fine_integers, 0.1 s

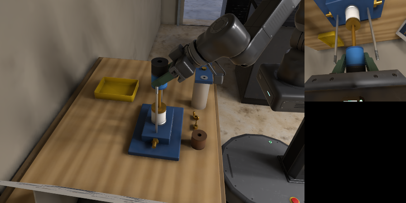R 616 302 1029, 71 -16 -68, 22 98 0, 47. Base. Camera 592 883 1408, 6 -78 -62, -100 -8 0
61625,30219,102863,2557,23109,-1139,4663,0,0,0

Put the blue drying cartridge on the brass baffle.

61593,30251,102368,2571,23095,-1128,3666,-11,-15,-1
